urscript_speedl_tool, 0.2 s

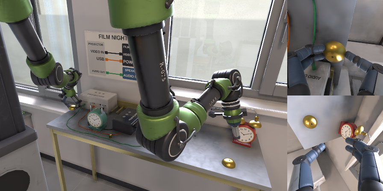R 388 407 655, 47 79 39, 16 -52 84, 52, tips 0 -35 146, 12 34 147, -12 34 147. L -449 558 1101, 12 99 -5, -92 13 37, 44, tips 0 30 129, 12 -31 131, -12 -31 131. Base. Camera 578, 1 38 92, 100 -2 0

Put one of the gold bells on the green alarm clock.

speedl(in_tool([-0.001, -0.002, -0.001, 0.00, 0.00, 0.00]), a=5) # right
rq_move(151) # right
set_thumb([0.000, 0.000, 0.000]) # right
set_index([0.000, 0.000, 0.000]) # right
set_middle([0.000, 0.000, 0.000]) # right
speedl(in_tool([0.012, -0.024, -0.015, 0.00, 0.00, 0.00]), a=5) # left
rq_move(195) # left
set_thumb([0.000, 0.000, 0.000]) # left
set_index([0.000, 0.000, 0.000]) # left
set_middle([0.000, 0.000, 0.000]) # left
set_base([0.000, 0.000, 0.00])
